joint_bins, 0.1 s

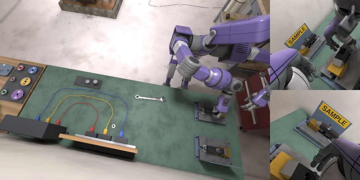R joints 145 0 -103 98 -108 79 -79, 496 130 78, 0 -1 -100, 100 1 0, 48, tips 15 15 124, 24 78 126, 6 78 125, -10 40 63. L joints 1 95 54 126 96 -69 17, 440 281 152, 1 0 -100, -90 43 -1, 45, tips 15 -17 124, 24 -77 125, 6 -77 126, -10 -40 66. Torso joints 325. Base. Camera 809 -403 878, -40 -4 -91, -18 98 4

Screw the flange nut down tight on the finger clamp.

132 138 133 133 132 125 113 127 128 128 128 128 128 128 128 128 128 128 128 128 128 128 128 128 128 128 128 120 128 128 128 128 128 128 128 128 128 128 128 128 128 128 128 128
